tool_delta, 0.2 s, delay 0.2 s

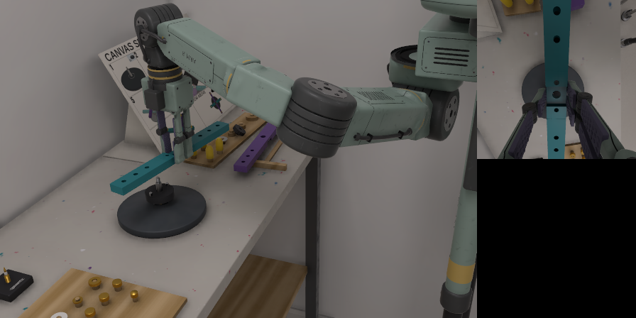R -152 467 980, 0 100 0, 82 0 -58, 32. Camera 595, -2 45 89, 100 5 0

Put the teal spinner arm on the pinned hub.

R453490511500499505490
